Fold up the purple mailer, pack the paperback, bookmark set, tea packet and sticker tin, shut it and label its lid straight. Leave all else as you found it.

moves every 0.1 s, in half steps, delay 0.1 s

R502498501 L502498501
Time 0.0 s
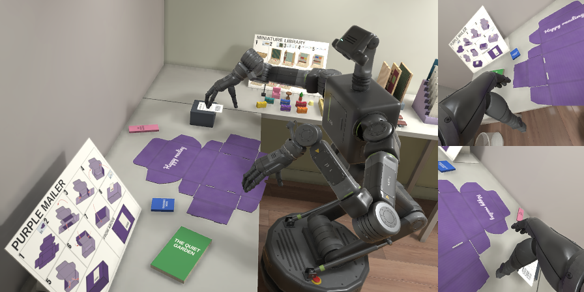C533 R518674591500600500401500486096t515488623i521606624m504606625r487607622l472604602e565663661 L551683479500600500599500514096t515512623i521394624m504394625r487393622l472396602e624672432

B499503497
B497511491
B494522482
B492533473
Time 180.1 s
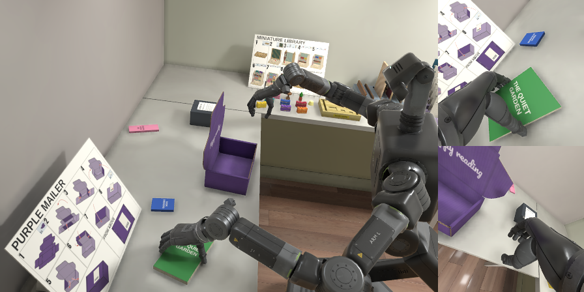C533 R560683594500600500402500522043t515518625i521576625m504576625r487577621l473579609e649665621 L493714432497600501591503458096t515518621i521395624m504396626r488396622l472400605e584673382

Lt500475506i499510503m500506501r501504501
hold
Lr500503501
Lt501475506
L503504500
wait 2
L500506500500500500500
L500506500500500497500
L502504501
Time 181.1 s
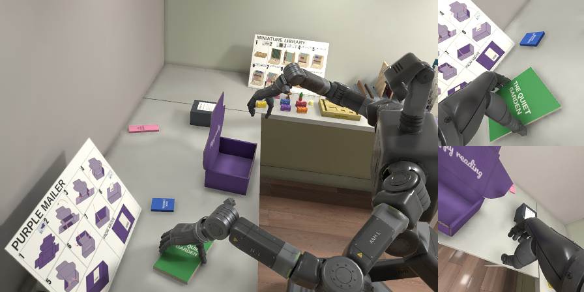C533 R560683594500600500402500522043t515518625i521576625m504576625r487577621l473579609e649665621 L493714432498600501591502458096t515517621i521395624m504396626r488396622l472400605e583673383

L503500500
hold
hold
hold
L503492500
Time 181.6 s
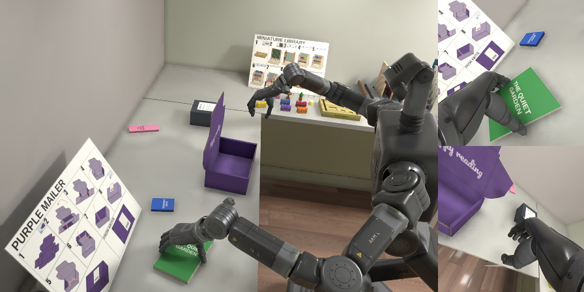C533 R560683594500600500402500522043t515518625i521576625m504576625r487577621l473579609e649665622 L493714432498600501591502458096t515517621i521395624m504396626r488396622l472400605e583673383

L503486500
L502478501
L502476501
hold
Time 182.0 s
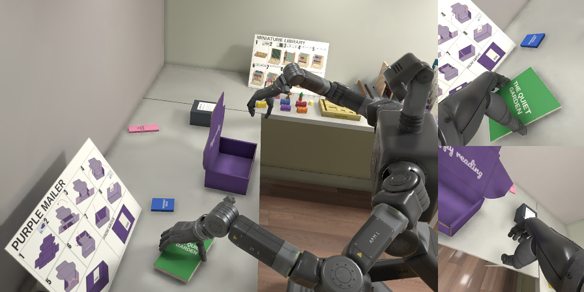C533 R559683594500600500402500522043t515518625i521576625m504576625r487577621l473579609e649665622 L493711432498600501591502458096t515517621i521395624m504396626r488396622l472400605e583672383

hold
hold
L502470501
L505444504
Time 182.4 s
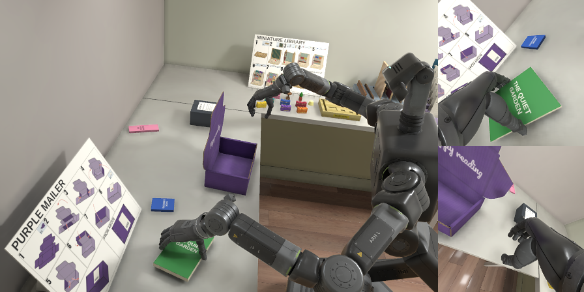C533 R559683594500600500402500522043t515518625i521576625m504576625r487577621l473579609e649665622 L493709432498600501591502458096t515517621i521395624m504396626r488396622l472400605e583672383

L516438524
L532450549500498500500t499476505i500510503
L544464571e491492508
L552474583500496500500e488496511
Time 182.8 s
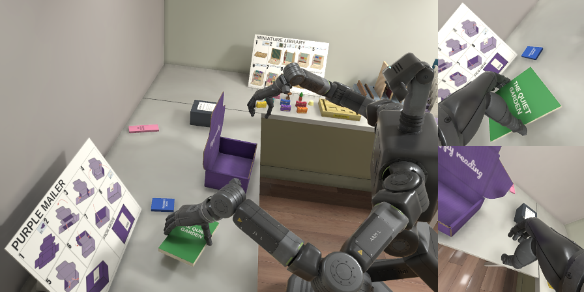C533 R560683594500600500402500522043t515518625i521576625m504576625r487577621l473579609e649665622 L498698441498600501591502459096t515517621i521395624m504396626r488396622l472400605e581669383

L555480588
L557482590500496500500
L555480588
L555482588500498500500
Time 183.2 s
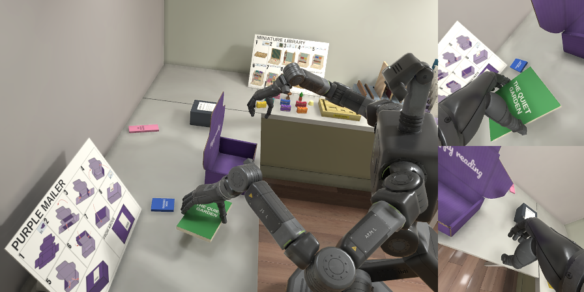C533 R559683594500600500402500522043t515518625i521576625m504576625r487577621l473579609e649665622 L509695459498600501592503461096t515516621i521394624m504395626r488395622l472400605e577670388

L555482588500498500500
L553482589500496500500
L550484592500494497500
L547486592500490497500e461500575
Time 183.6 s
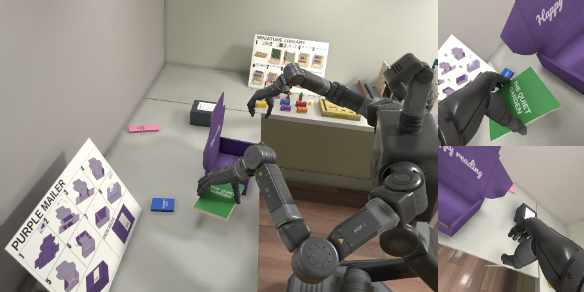C533 R560683594500600500402500522043t515518625i521576625m504576625r487577621l473579609e649665622 L519692478498600501593502464096t515516621i521394624m504395626r488395622l472400605e570672399

L546486596500488500500
L543486596500488500500
L542490598500488500500
L538490597500488500500
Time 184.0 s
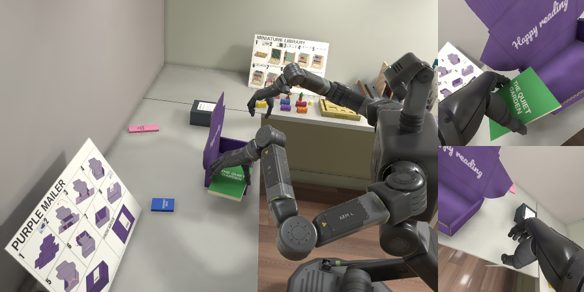C533 R560683594500600500402500522043t515518625i521576625m504576625r487577621l473579609e649665621 L528690498498600500596502472096t515516621i521394624m504395626r488395622l472400605e563672418

L531492599500492500500t498477505i500511503
L521494598500494500500e485488602
L512498601e492486600
L505500600502498501500e499486598
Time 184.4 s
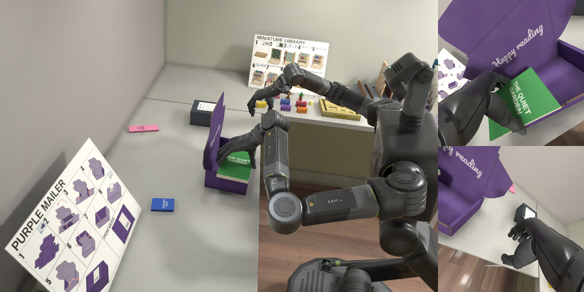C533 R560683594500600500402500522043t515518625i521576625m504576625r487577621l473579609e649665622 L532689519498600500597501477096t514517621i521395624m504396626r488395622l472400605e560671439

L503500591e503480585
L502500574e501468565
L501498541e500474537
L502496513t501476505e499488513
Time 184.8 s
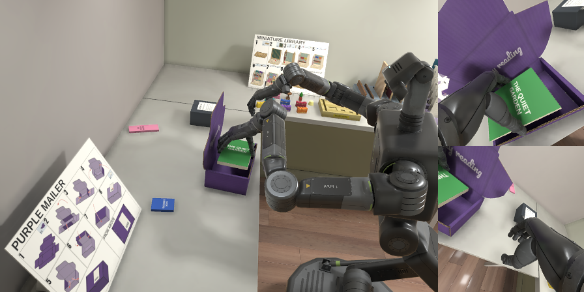C533 R560683594500600500402500522043t515518625i521576625m504576625r487577621l473579609e649665622 L532690534498600500597502478096t514517621i521395624m504396626r488396622l472400605e560666452

L501498498
hold
hold
hold
hold
